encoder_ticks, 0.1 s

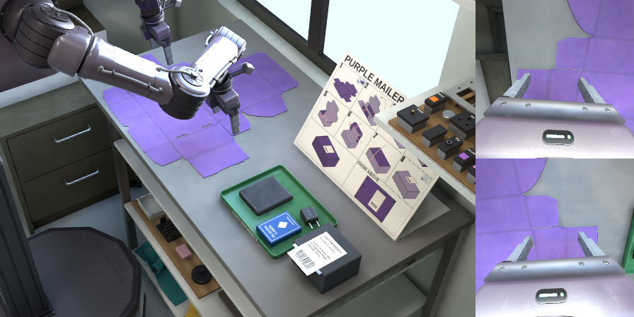R joints 56 29 -74 73 -71 -31 123, 539 -146 66, 14 1 -99, 0 -100 -1, 93. L joints 56 41 -74 76 -68 -26 115, 538 234 66, 14 -1 -99, 0 -100 1, 98. Torso joints 805. Base. Camera -205 -1352 1282, 39 60 -69, 84 -54 1
2691,2381,1201,2880,1244,1694,3450,93,2685,2510,1205,2912,1274,1754,3361,98,805,0,0,2048

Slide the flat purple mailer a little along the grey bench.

2703,2351,1198,2806,1263,1710,3406,53,2694,2474,1202,2844,1292,1764,3326,58,805,0,0,2048
